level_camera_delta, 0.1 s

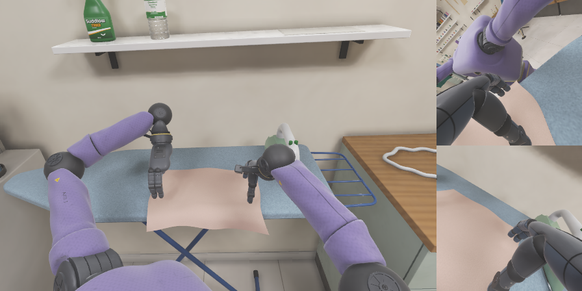R 68 487 575, -22 97 5, 5 -4 100, 83, tips 17 -11 104, 26 92 107, 7 92 107. L -200 484 609, 0 100 7, -4 -7 100, 83, tips 17 11 104, 26 -93 106, 7 -93 106. Camera 1420, -2 51 86, 100 5 0

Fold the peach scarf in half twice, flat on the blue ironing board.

R501501506500499499500 L495500501501511500500t500500500i500500500m500500500
